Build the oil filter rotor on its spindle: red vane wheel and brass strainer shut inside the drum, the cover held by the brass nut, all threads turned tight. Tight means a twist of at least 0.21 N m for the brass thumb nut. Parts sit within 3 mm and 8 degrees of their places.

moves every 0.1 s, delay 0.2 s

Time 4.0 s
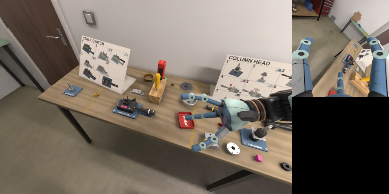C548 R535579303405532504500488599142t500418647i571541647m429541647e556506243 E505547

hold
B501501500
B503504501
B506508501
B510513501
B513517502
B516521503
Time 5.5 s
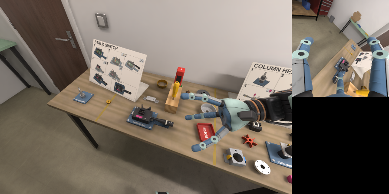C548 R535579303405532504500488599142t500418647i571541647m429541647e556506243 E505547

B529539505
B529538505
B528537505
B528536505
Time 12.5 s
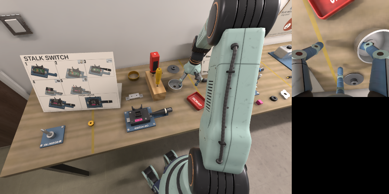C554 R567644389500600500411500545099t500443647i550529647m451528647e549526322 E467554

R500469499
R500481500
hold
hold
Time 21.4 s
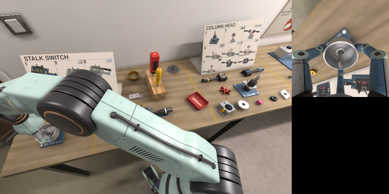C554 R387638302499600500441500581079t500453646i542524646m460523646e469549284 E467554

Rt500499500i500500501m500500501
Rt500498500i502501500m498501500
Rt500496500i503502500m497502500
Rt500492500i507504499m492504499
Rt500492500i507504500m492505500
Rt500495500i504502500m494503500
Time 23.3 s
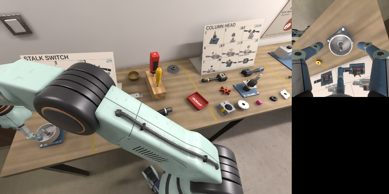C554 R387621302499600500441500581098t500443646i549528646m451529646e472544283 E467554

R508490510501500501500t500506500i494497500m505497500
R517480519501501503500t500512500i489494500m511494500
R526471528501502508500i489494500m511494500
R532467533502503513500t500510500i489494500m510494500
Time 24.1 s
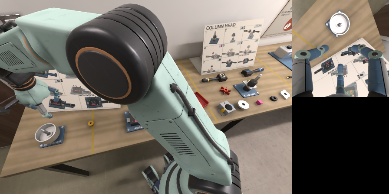C554 R402604319475597505447482583064t500460646i534520646m466520647e493523286 E467554

R540471532515506523500t500509498i488493496m512493496
R541472533517507521500t500504500i496498500m504498500
R543474534518507518500t500503501
R544476534518507514500t500501500i498499500m502499500
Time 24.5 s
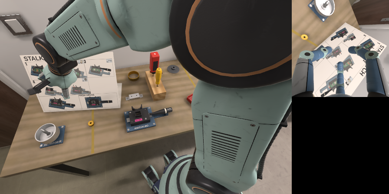C554 R419590335445579525465450579044t500469645i525514645m475515645e521508281 E467554

R545478533515508509500t500515495i482489492m518489492
R546480533512508504500t500501500i500499500m500499500
R548481535509509499500t500507498i492495497m508495497
R551483535506509496500t500492503i510506504m490506504
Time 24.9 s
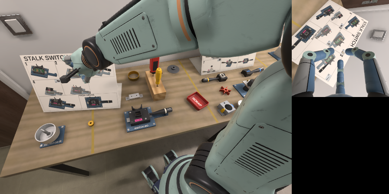C554 R438579349436559549484428567024t500478644i516509643m484509643e538503271 E467554

R552487533505509494500
R555490532505510493500i508505503m492505503
R556493531504510493500t500498501
R557495529502510492500
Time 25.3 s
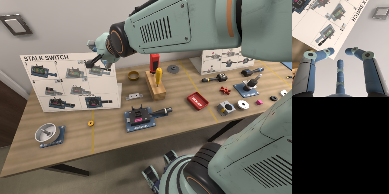C554 R459572363446557562488422561036t500473646i522512646m478513646e545502264 E467554

R558498527500510490500
R559501525499511489500
R558504522497511489500
R560507520495510488500
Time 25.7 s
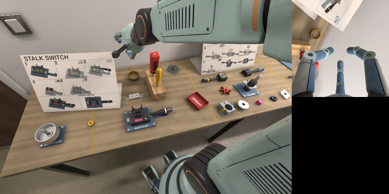C554 R484570374462561570487422561040t500472647i524514646m476514646e545502258 E467554

R560510518493510488500
R559512516491510488500
R559515513489510489500
R558517511488510490500
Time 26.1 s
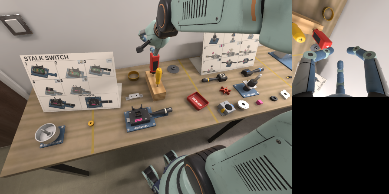C554 R510574382483570569484429569040t500472647i524514646m476514646e542502258 E467554

R558519509487509490500
R558521507486508491500
R558522505485508492500
R557524504485508493500
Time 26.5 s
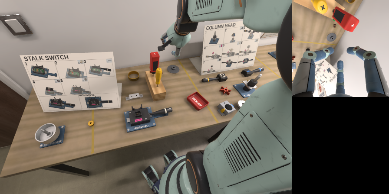C554 R535581385501582557485444582040t500472647i524514646m476514646e538502265 E467554

R556525502485508495500
R557527500484507498500
R555527499485506501500
R556529497486505502500
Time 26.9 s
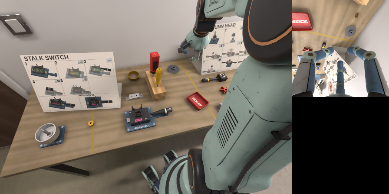C554 R560592386512592537490464593040t500472647i524514646m476514646e538504279 E467554

R555529496487505504500
R555530494488505505500
R553530493490504505500
R553531491492504505500
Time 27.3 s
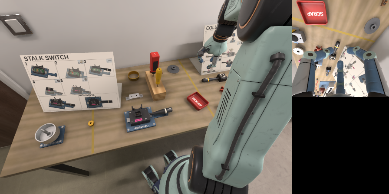C554 R584604384509598516499484599040t500472647i524514646m476514646e546510296 E467554

R552532490493504504500
R551533489494503503500
R547533489496503502500
R542532489497503501500
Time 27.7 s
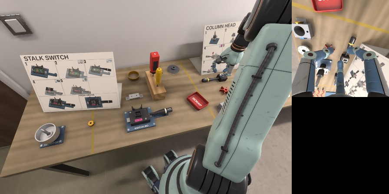C554 R610620378501600503505497600040t500472647i524514646m476514646e564520312 E467554

R532529491
R519523495500501500500
R509513497
R502504499
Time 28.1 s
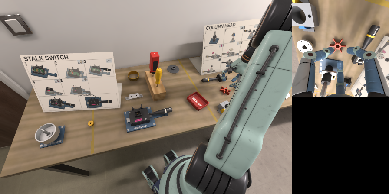C554 R623631375499600500508500600040t500472647i524514646m476514646e572526316 E467554

hold
hold
R499513498500501500500
R498527496500502500500
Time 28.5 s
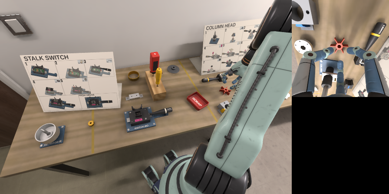C554 R625634374499600501509500600040t500472647i524514646m476514646e575528317 E467554

R499530497500502500500
R499525498
R499515499
hold
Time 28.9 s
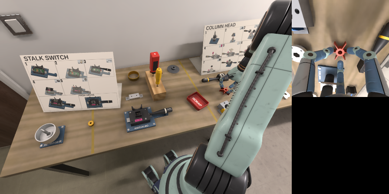C554 R624644373499600500511500599040t500472647i524514646m476514646e576530319 E467554

hold
R500500500
Rt500505500i496498500m504498500
hold
Rt500505500i496498500m504498500
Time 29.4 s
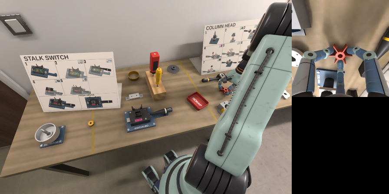C554 R624646373499600501511500599040t500472647i524514646m476514646e577532320 E467554

Rt500505500i496498500m504497500
Rt500505500i496498500m504498500
Rt500505500i496498500m504498500
Rt500505500i496498500m504498500
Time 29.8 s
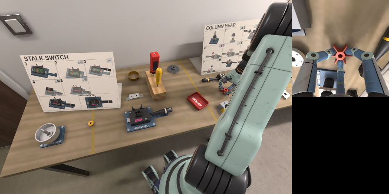C554 R624646373499600501511500599029t500478647i520511646m480511646e577532320 E467554

Rt500505500i496497500m504497500
Rt500500499i500499500m504497500
Rt500508496i491494495m509494495
Rt500521488i475485483m524485483
Rt500532479i463479468m536479468
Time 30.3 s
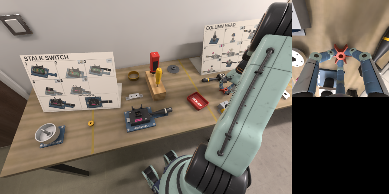C554 R624646373499600501511499599022t500481647i517510647m484510647e577532320 E467554

R499498500t500534477i461478465m537478465
R496487499m537479467
R491475497t500532478
R479466493
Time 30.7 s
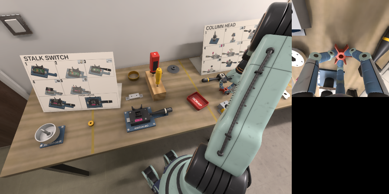C554 R624645373499600500511500599017t500484645i515510646m486508645e577532320 E467554

R468463489
R457463485499499500500
R449467483499498500500
R445474482499498500500
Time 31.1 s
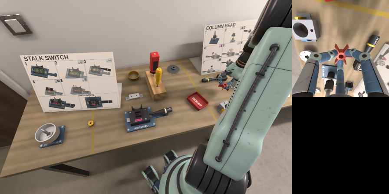C554 R613631369500600501511499599017t500485645i515510646m486508645e568523313 E467554

R443478481499498501500
R443482481500498501500
R443485481500497501500
R440488480499497501500
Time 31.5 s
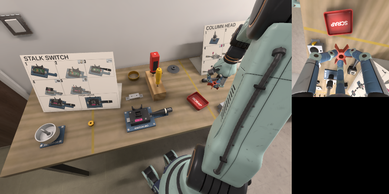C554 R589620362500600501508499600017t500485645i515510646m486508645e553511300 E467554

R440491481499498500500t500531479i463476465m537480467
R441494481499498500500
R440495481500497501500
R439497481500497502500
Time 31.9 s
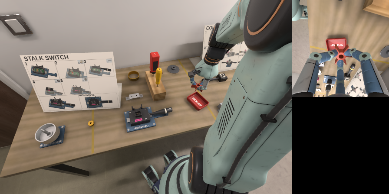C554 R564615354501600500504500600017t500485645i515510646m486508645e541506285 E467554

R438499480499497501500
R439500481499497501500
R440501482500497502500
R440502482500497502500
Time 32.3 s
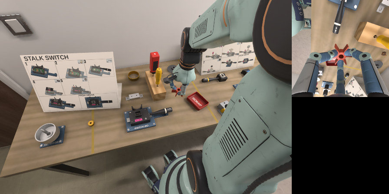C554 R537614345501600500500500600017t500485645i515509646m486508645e537503273 E467554

R440503481499497501500
R438503481499496501500
R438503482500496502500
R438504482500497502500
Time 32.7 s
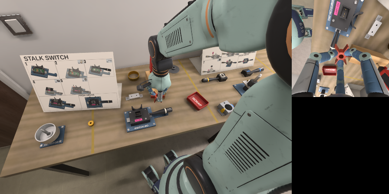C554 R511615337501600500495500600017t500485645i515509646m486508645e538503270 E467554

R438504482500497501500
R438503483499497501500
R438502483499497502500
R437501482499497502500
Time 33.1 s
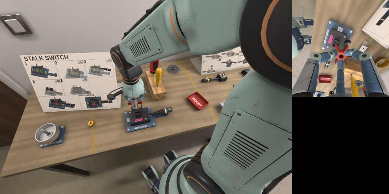C554 R485616329501600501490499600017t500485645i515509646m486508645e535504275 E467554

R438500483500497501500
R437499483500497501500
R436498483500497501500m537481468
R437497483499497501500
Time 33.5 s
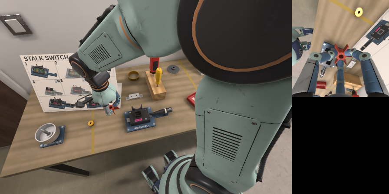C554 R458616321501600500486500599017t500485645i515509646m486509645e523507282 E467554

R437496483
R438495484500498501500
R438494484500497501500
R438494484
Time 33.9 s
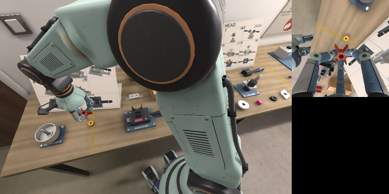C554 R431614314501600500482500598017t500485645i516509646m486509645e507514285 E467554

R438495484500498502500
R440499484500498501500
R443504485500498501500
R453510488
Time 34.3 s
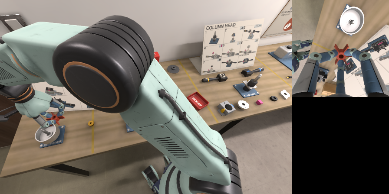C554 R405612307500600500479500598017t500485645i516509646m486509645e489526285 E467554

R467513491
R483509495
R494503499
hold
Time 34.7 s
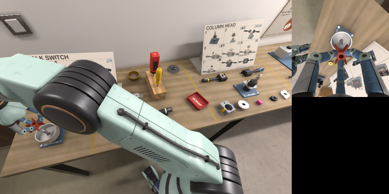C554 R388616302501600500478500597017t500485645i516509646m486509645e473542283 E467554

hold
hold
hold
R501511499499498501500
R501521499499497502500
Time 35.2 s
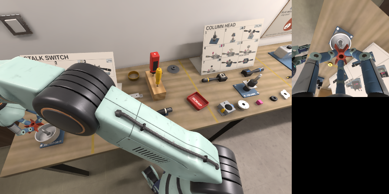C554 R387616302500600500478500597017t500485645i516509646m486509645e472544283 E467554

R501521499
R501515500500499502500
R500513500500500501500
R500512500
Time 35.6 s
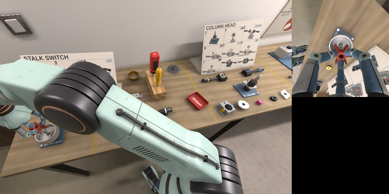C554 R387622302498600499475501597017t500485645i516509646m486509645e472543283 E467554

R500513500
R500512500
R500512500t501531480i462476464
R500513500
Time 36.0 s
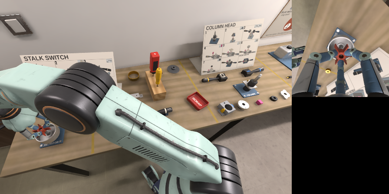C554 R387628302498600499475501597017t500485645i516509646m486509645e472544284 E467554

R500513500
R500512500
R500511500
R500511500
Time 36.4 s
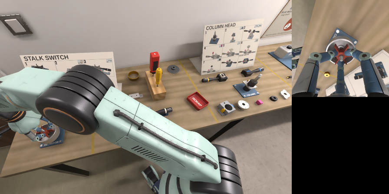C554 R387634302497600499475500597017t500485645i516509646m486509645e471546284 E467554

R500507500
Rt501531480
Rt501531480
Rt501531480i461477464
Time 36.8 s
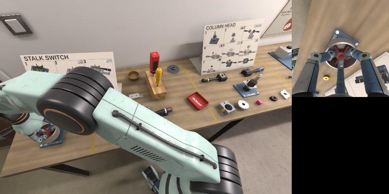C554 R387637302497600499475500597017t500485645i516509646m486509645e470547284 E467554

Rt501524485i468481475m529484478
Rt500509496i488493494m511494494
Rt500499500i501500500m499500500
Rt500497500i503501500m498502500
Rt500495500i504502500m496502500
Rt500493500i505503500m494503500
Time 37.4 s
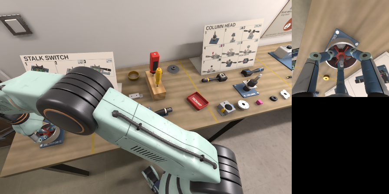C554 R387637302497600499475500597020t500483646i517510646m485510646e470547284 E467554

Rt500493500i506504500m492503501
Rt500492501i507504501m490504502
Rt500492502i508505502m489505503
R500503499t500492502i508505502m489505503
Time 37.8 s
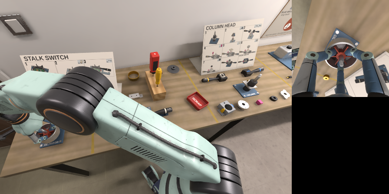C554 R387637302497600499475500597024t500479645i518510645m484510644e470547284 E467554

R500502499t500493502i508505503m489506503
R501495500i506503502m493504502
R501485500t500502500i498499500m503498499
R500475500t500510497i487493495m513493495
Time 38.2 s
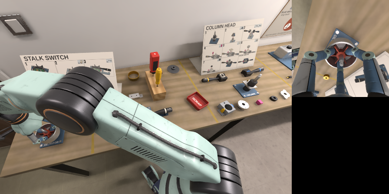C554 R387636302497600499475500597033t500475646i521512646m479511646e470547284 E467554

R500470500t500518493i478488489m522488489
R500472500t500518492i478487488m522488488
R500478500t500493503i509505504m490506504
R500488500
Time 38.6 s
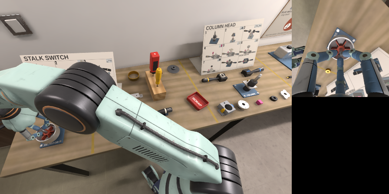C554 R387626302497600499475500597007t500485642i509506640m492505640e472544284 E467554

hold
hold
hold
R506489507500500502500t500494500i505503500m495503501
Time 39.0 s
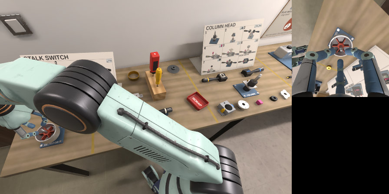C554 R387621302497600499475500597031t500476646i520512646m480512646e473542283 E467554

R514476516501500506500t500483500i515509500m485509500
R522465524502500514500t500473500i523514500m477514500
R527460528502501522500
R527462527504501526500i513507500
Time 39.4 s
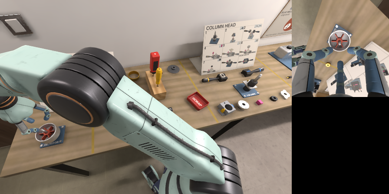C554 R391615306491600500475498597052t500465647i529517647m471517647e478537284 E467554

R525466526507501527500
R524469526512502527500m498501500
R524470526515503526500
R526469529517504524500
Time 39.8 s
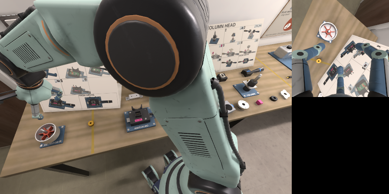C554 R401598319454588509481481596088t500448647i545526647m455526646e504516284 E467554

R528468533518505521500
R530467538517505515500
R531467542514505507500
R532467546511506500500
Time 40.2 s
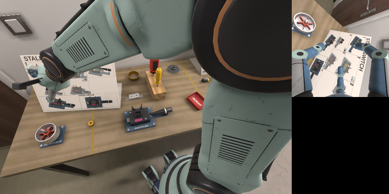C554 R412584332429563532498453588089t500447647i545526647m455526646e525506278 E467554

R533469548508506496500
R535472549507506493500
R535476549505506491500
R536479551503507488500
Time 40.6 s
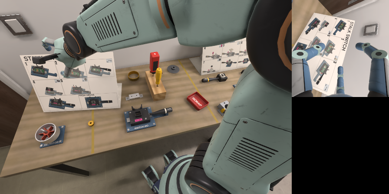C554 R426570352432557546504440580089t500447647i545526647m455526646e534504274 E467554

R537483552500507486500
R538488553497506484500
R539494553495506483500
R539503552493505482500
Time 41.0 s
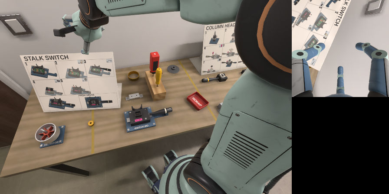C554 R442561373447566553500438578089t500447647i545526647m455526646e534504276 E467554

R539511549490505482500
R538523545488504482500
R537534539486503483500
R533544531485503486500
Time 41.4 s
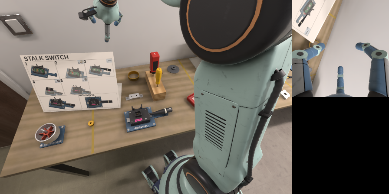C554 R460564394469583546490449585089t500447647i545526647m455526646e526509289 E467554

R528551522484503488500
R523557513484502490500
R518561506484501492500
R514563501486501493500
